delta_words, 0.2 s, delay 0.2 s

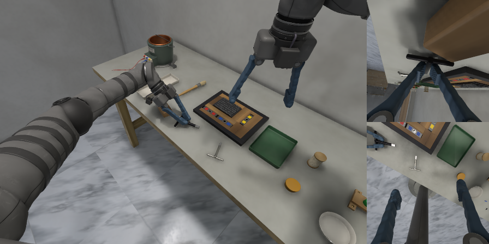R 196 307 351, 0 100 0, 99 0 -11, 124. L 9 581 528, 61 71 -34, 48 0 88, 10. Camera 1425, 0 75 66, 100 0 0

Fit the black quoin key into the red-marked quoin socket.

R right 0 L left 1 up 38 tipaway 0 close 10
